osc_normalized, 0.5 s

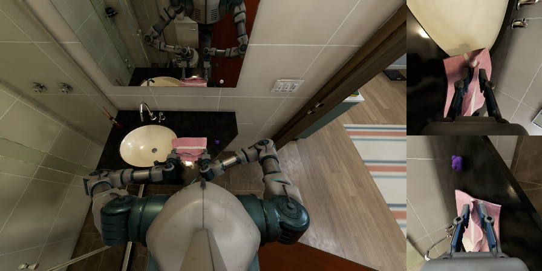R 377 -11 915, 77 3 -64, -64 -3 -77, 20. L 380 192 915, 76 5 -65, 64 4 76, 20. Base. Head 0 62. Camera 51 2 1770, 47 0 -88, 0 -100 0

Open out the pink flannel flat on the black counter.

[-0.067, -0.001, 0.005, 0.000, 0.000, 0.000, 0.59, -0.072, -0.006, 0.004, 0.000, 0.000, 0.000, 0.59, 0.000, 0.000, 0.000, 0.000, 0.000]
